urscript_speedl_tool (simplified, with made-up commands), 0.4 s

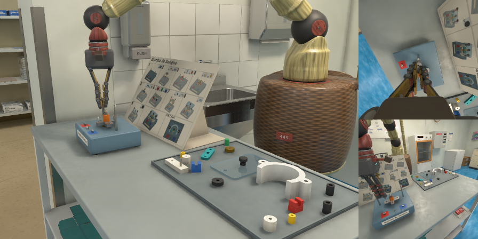R -267 264 1134, 0 100 -1, 96 0 26, 4. Camera 401, 0 28 96, 100 0 0

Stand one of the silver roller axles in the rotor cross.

speedl(in_tool([0.000, 0.000, 0.050, -0.01, 0.02, 0.00]), a=5)
rq_move(254)
